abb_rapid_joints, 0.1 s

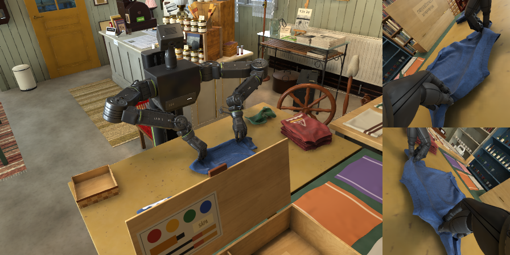R joints 106 46 -122 123 53 -44 63, 473 -100 44, 0 0 -100, 84 54 0, 0, tips 15 35 106, 18 46 107, 4 42 105, -11 38 102, -24 39 92. L joints 96 55 -110 128 49 -55 65, 461 131 44, 0 0 -100, -92 40 0, 0, tips 13 -35 106, 18 -47 107, 3 -45 106, -10 -39 103, -23 -40 92. Torso joints 626. Base. Camera 1439 -672 888, -75 41 -52, 52 85 -8
T_ROB_R: MoveAbsJ [106.3,46.0,-121.9,123.4,53.0,-43.6,63.0], vmax, fine, tool0;
T_ROB_R: g_MoveTo 0.0;
T_ROB_R: Set_thumb [14.7,34.6,105.8];
T_ROB_R: Set_index [18.3,45.8,106.6];
T_ROB_R: Set_middle [3.9,42.1,104.8];
T_ROB_R: Set_ring [-10.6,37.8,102.5];
T_ROB_R: Set_little [-23.6,39.5,91.9];
T_ROB_L: MoveAbsJ [95.7,54.7,-110.0,128.5,48.5,-55.4,65.1], vmax, fine, tool0;
T_ROB_L: g_MoveTo 0.0;
T_ROB_L: Set_thumb [12.7,-35.3,105.5];
T_ROB_L: Set_index [17.8,-47.2,106.6];
T_ROB_L: Set_middle [2.9,-45.1,106.3];
T_ROB_L: Set_ring [-10.4,-38.5,102.7];
T_ROB_L: Set_little [-23.1,-40.1,91.8];
Set_torso [625.8];
Set_base [0.0,0.0,0.0];

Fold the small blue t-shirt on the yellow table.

T_ROB_R: MoveAbsJ [108.5,46.0,-121.4,123.1,56.8,-43.9,60.8], vmax, fine, tool0;
T_ROB_R: Set_thumb [19.1,79.5,76.1];
T_ROB_R: Set_index [14.8,18.1,91.6];
T_ROB_R: Set_middle [4.3,30.9,98.0];
T_ROB_R: Set_ring [-10.6,37.7,102.4];
T_ROB_R: Set_little [-23.5,39.4,91.9];
T_ROB_L: MoveAbsJ [97.6,54.8,-108.9,128.3,51.9,-56.0,63.3], vmax, fine, tool0;
T_ROB_L: Set_thumb [20.1,-80.6,75.7];
T_ROB_L: Set_index [15.7,-20.7,92.6];
T_ROB_L: Set_middle [4.5,-30.1,98.3];
T_ROB_L: Set_ring [-10.3,-38.7,102.4];
